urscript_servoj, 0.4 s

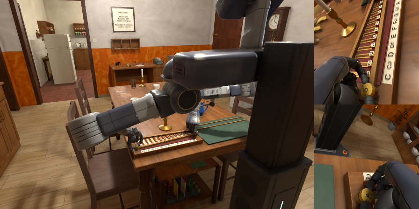R joints 25 69 -98 67 109 -83 -106, 417 -68 807, 0 0 -100, -81 59 0, 11, tips 16 28 107, 18 63 108, 7 44 70, -10 40 62, -21 39 56. L joints 87 74 -115 96 103 -42 -57, 401 311 807, 0 1 -100, -61 80 0, 10, tips 18 -29 106, 22 -64 108, 6 -44 69, -10 -40 61, -21 -39 55. Torso joints 574. Base. Camera -413 464 1375, 88 -30 -36, -33 -94 -1
servoj([0.4291, 1.1956, -1.7031, 1.1609, 1.9106, -1.4514, -1.8448]) # right
rq_move(227) # right
set_thumb([0.016, 0.028, 0.107]) # right
set_index([0.018, 0.063, 0.108]) # right
set_middle([0.007, 0.044, 0.070]) # right
set_ring([-0.010, 0.040, 0.062]) # right
set_little([-0.021, 0.039, 0.056]) # right
servoj([1.5201, 1.2997, -2.0012, 1.6673, 1.8014, -0.7280, -0.9900]) # left
rq_move(228) # left
set_thumb([0.018, -0.029, 0.106]) # left
set_index([0.022, -0.064, 0.108]) # left
set_middle([0.006, -0.044, 0.069]) # left
set_ring([-0.010, -0.040, 0.061]) # left
set_little([-0.021, -0.039, 0.055]) # left
set_torso([0.574])
set_base([0.000, 0.000, 0.0000])

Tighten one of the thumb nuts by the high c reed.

servoj([0.5562, 1.1702, -1.7183, 1.2817, 1.8857, -1.2825, -1.6010]) # right
rq_move(255) # right
set_thumb([0.019, 0.044, 0.099]) # right
set_index([0.022, 0.045, 0.098]) # right
set_middle([0.007, 0.044, 0.065]) # right
set_ring([-0.009, 0.040, 0.058]) # right
set_little([-0.021, 0.040, 0.053]) # right
servoj([1.3640, 1.2653, -1.8933, 1.4609, 1.9742, -1.0973, -1.5158]) # left
rq_move(255) # left
set_thumb([0.019, -0.045, 0.099]) # left
set_index([0.021, -0.047, 0.099]) # left
set_middle([0.006, -0.044, 0.064]) # left
set_ring([-0.010, -0.041, 0.057]) # left
set_little([-0.021, -0.040, 0.052]) # left
set_base([0.000, 0.000, -0.0002])
